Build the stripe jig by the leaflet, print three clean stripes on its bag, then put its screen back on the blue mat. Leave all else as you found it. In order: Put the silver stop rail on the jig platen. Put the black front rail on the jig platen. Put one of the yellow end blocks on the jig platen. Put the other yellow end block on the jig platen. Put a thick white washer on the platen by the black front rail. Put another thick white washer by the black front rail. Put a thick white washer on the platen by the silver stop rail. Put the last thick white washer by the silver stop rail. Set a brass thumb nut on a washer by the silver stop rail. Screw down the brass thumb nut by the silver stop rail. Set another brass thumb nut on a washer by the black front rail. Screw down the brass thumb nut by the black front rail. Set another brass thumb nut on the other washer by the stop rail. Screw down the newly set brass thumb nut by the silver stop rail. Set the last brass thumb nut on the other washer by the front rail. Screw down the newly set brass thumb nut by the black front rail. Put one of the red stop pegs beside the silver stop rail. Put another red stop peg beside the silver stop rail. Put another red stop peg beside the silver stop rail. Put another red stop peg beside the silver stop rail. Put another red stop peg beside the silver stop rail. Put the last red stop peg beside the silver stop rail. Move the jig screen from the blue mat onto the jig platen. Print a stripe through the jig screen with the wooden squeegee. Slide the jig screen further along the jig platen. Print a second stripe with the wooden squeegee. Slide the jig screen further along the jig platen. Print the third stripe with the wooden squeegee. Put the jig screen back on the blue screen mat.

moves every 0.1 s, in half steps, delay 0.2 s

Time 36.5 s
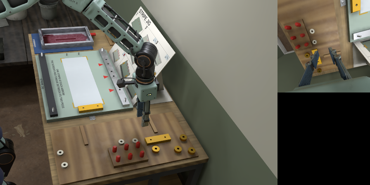C539 R529710472509600504467499594043e446597482

R548536479
R528542489
R514542495
R506530497
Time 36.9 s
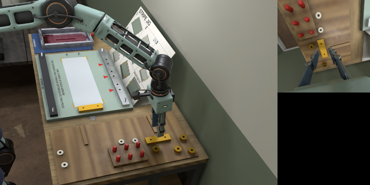C539 R542716466512599506467498594043e453612475

R501516499
R500506500
hold
hold
